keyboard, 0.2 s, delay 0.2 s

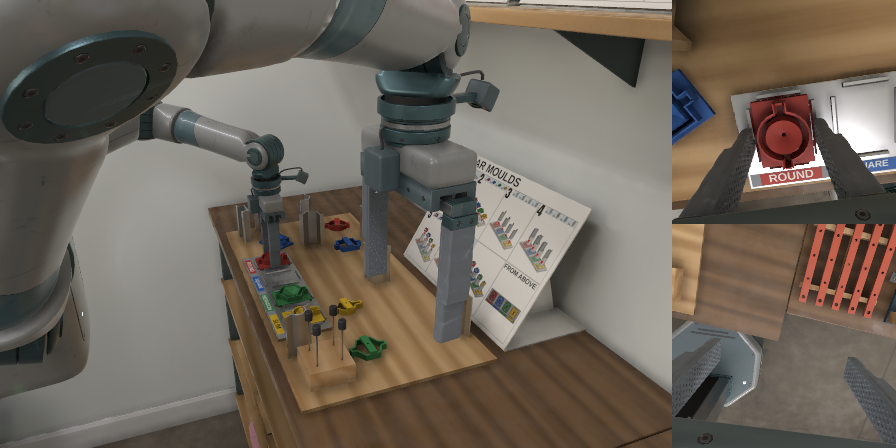R 69 296 489, 0 100 0, 42 0 -91, 128. L -167 601 1174, 0 100 0, 34 0 -94, 62. Base. Camera 638, -1 41 91, 100 2 0

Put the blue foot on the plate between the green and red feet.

L> d1 r24
